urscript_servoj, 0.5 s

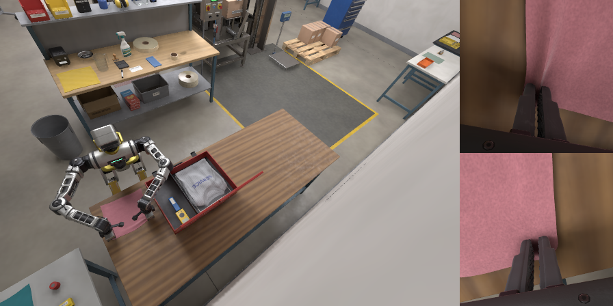R joints 94 30 -89 72 -87 94 -52, 543 -178 16, 0 0 -100, 100 7 0, 8. L joints 103 14 -104 68 -74 85 -35, 530 63 16, 0 -1 -100, -100 -7 0, 5. Torso joints 250. Base. Camera 1150 104 1512, -45 40 -80, 51 85 13
servoj([1.6458, 0.5274, -1.5594, 1.2558, -1.5237, 1.6366, -0.9084]) # right
rq_move(236) # right
servoj([1.7980, 0.2477, -1.8204, 1.1860, -1.2896, 1.4760, -0.6079]) # left
rq_move(243) # left
set_torso([0.250])
set_base([0.000, 0.000, 0.0000])

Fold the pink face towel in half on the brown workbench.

servoj([1.6792, 0.5821, -1.5402, 1.3661, -1.5228, 1.6448, -0.8443]) # right
rq_move(239) # right
servoj([1.8537, 0.2845, -1.8144, 1.3020, -1.3075, 1.4749, -0.5300]) # left
rq_move(240) # left
